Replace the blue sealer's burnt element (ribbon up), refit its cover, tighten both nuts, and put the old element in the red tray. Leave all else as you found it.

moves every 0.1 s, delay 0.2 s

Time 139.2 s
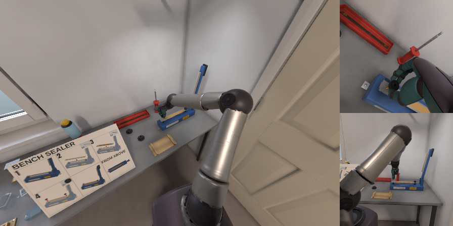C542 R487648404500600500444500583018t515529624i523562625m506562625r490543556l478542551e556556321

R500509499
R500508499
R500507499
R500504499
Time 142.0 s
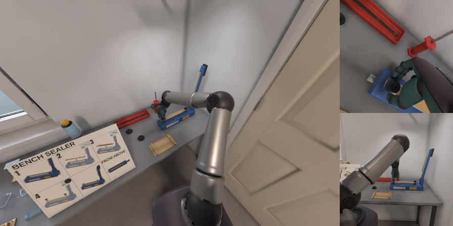C542 R486655405514597479446526580040t515519624i523574625m506574625r490540566l479539560e549564332

hold
R489499500e494504505
R479499502e487507509
R474499509e483511513
R479499516t500501500e483514514
R492499522e488516514
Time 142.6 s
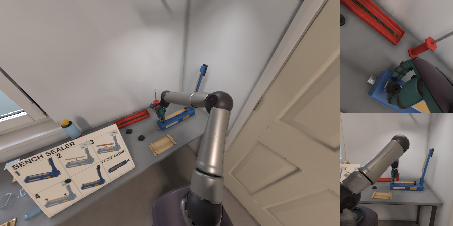C542 R484655405514597479446526580040t515519625i523574625m506574625r490540566l479539560e547565333

R505499524t498504499e496516512
R517499518t498503499e505512507
R526499510t495502500
R526500497500500500500
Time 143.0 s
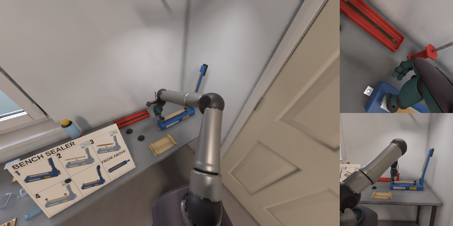C542 R479655411514597479446526580039t518520625i523574625m506574625r490540566l479539560e543569337

R521500485t497497501
R509499477t499497500
R496499475t501496500
R484500480
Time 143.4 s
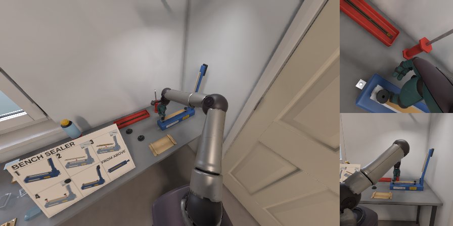C542 R486655412514597479446526580036t513523624i523574625m506574625r490540566l479539560e547569336

R476500488t504496500
R474499500t506499500
R478499512t507503500
R490499521t505506500
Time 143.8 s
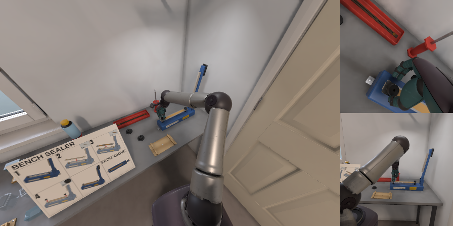C542 R484656406514597479446526580044t510515624i523574625m506574625r490540566l479539560e547565333

R503499524t502508500
R516499519t500506500e506513508
R525499510t496504500e514507502
R527500498t493502500e518499495
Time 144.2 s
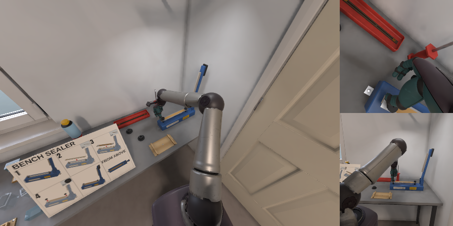C542 R479655411514597478446526580041t520518624i523574625m506574625r490540566l479539560e543569337

R522500485t494498500e517491490
R510500477t495494501e511487488
R497500474t498492501e504486489
R484500479t501493501e494490495
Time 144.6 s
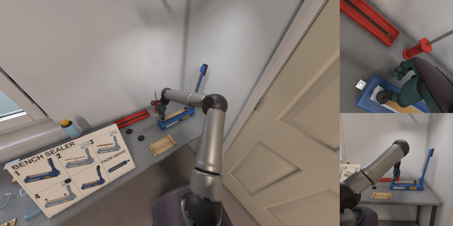C542 R487655411514597479446526580032t514527624i523574625m506574625r490540566l479539560e548568335

R476499488e487496501
R474499500t506498500e483505508
R478499512t507502500
R490499521t505506499
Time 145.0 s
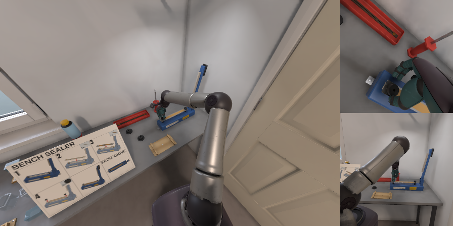C542 R484656406514597479446526580044t509515625i523574625m506574625r490540566l479539560e547566334

R503499524t502508499
R516499520t500509499
R525499511t496507500
R527500498t494503500
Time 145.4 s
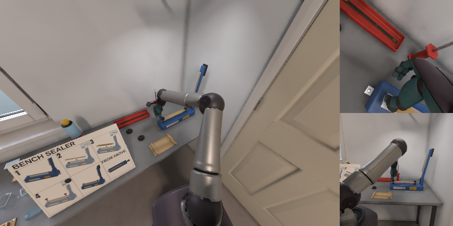C542 R479656411514597478446526580043t520516624i523574625m506574625r490540566l479539560e543569337

R522500485t494499500
R510500477t496495501
R498500474t498492501
R485500479t501491501
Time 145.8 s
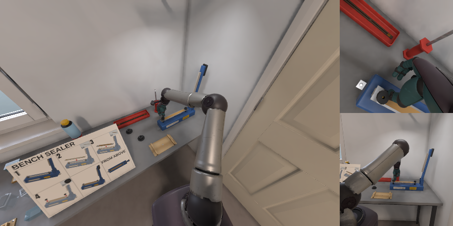C542 R486656412514597479446526580031t515528623i523574625m506574625r490540566l479539560e547569336

R475500487t504492501e488498502
R473499500t506496501e484506509
R478499512t507501501e484513513
R490499521t506505500e489516514
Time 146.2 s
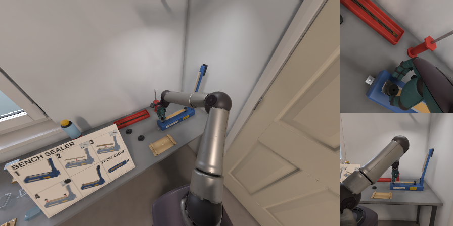C542 R484656406515597479446526580043t509516624i523574625m506574625r490540566l479539560e547565333

R503500524t503508500
R516499520t500509499
R525499511t496508499
R527499498t493504500
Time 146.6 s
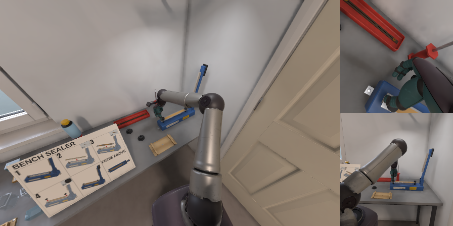C542 R479656411514597478446526580045t521514625i523574625m506574625r490540566l479539560e543570337

R523500485t492499500
R512500475t493494501
R502500470t496491501
R497500476t499491501
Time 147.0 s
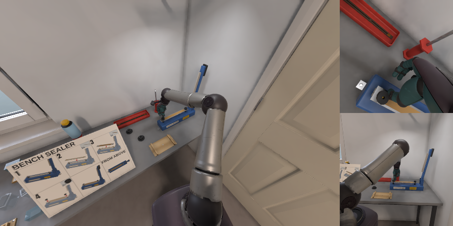C542 R486656412514597479446526580030t516529623i523574625m506574625r490540566l479539560e547569336

Rt503492501
Rt503497500
Rt503500500
Rt502502500
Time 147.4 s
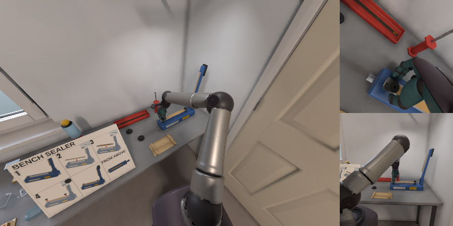C542 R487656405514597479446526580040t512519624i523574625m506574625r490540566l479539560e549565332

hold
R494499500
R483499501
R476499505
R476499512e483513513
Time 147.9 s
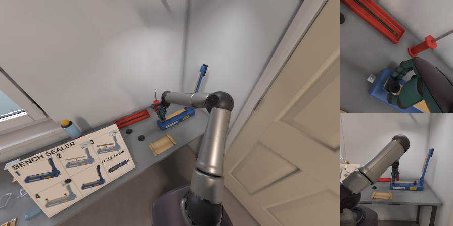C542 R486656405514597479446526580039t515520624i523574625m506574625r490540566l479539560e548565332

R485499519e487517514
R497499524t500505500e493519514
R511499522t499506499e501514509
R522499515t497506499e509509504
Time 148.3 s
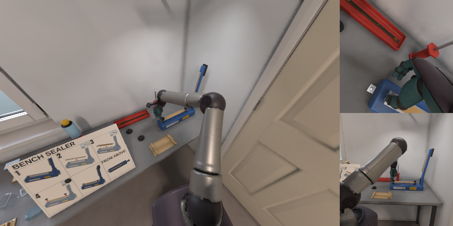C542 R479656409514597478446526580043t517516625i523574625m506574625r490540566l479539560e544568336

R527499504t494503499e515501498
R525500491
R515500481t497496501
R503499475t499495501
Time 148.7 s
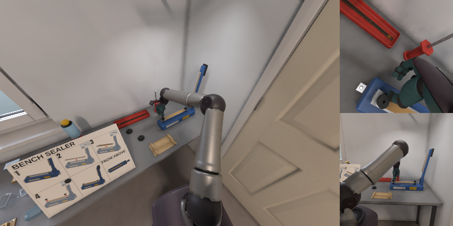C542 R485656413514597478446526580034t515525623i523574625m506574625r490540566l479539560e545571337

R490499477t500495501
R479499483t503495501
R474499494t506497501
R474499507t508501500
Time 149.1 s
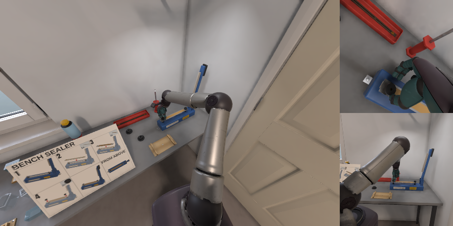C542 R486656407514597479446526580040t509519624i523574625m506574625r490540566l479539560e548566334

R483499518t507505500
R497499525t504507499
R511500523t501505499
R522499515t499503499e511511505
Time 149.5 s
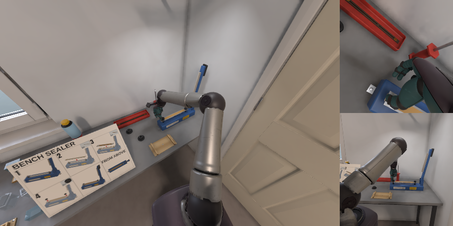C542 R479656409514597478446526580042t517517625i523574625m506574625r490540566l479539560e543567336

R526499503t496501500
R524499490
R516500480t496496501
R503500473t498493501
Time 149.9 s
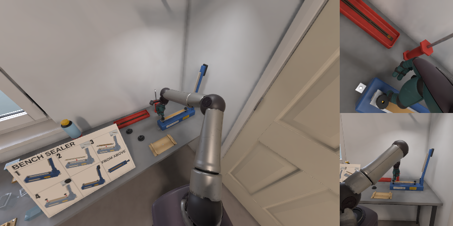C542 R485656414514597479446526580033t517526623i523574625m506574625r490540566l479539560e545571337

R490499475t499494501
R478500482t502494501
R473500494t504497501
R473499507t506500500
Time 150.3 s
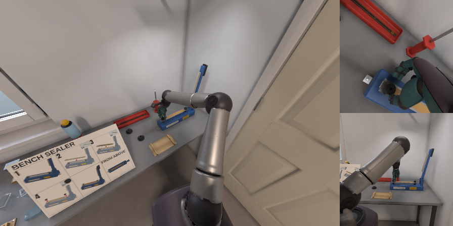C542 R486656407514597479446526580040t510519624i523574625m506574625r490540566l479539560e548566334

R483499518t505504500
R496499525t503507499
R511500523t501506499
R522499516t499505500e511511505
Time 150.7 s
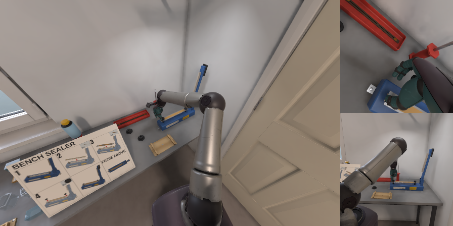C542 R479656409514597478446526580043t517516625i523574625m506574625r490540566l479539560e543567336

R527499504t495503500
R526500491t494501500
R517500479t495497500
R503499473t497495501
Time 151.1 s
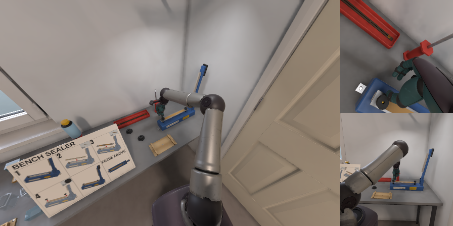C542 R485656414514597478447526580034t517525624i523574625m506574625r490540566l479539560e545571337

R496498475503500502500t499495501
R496496480509500506500t502495501
R500494486511494509500t504497500
R502493491510483509500t504499500
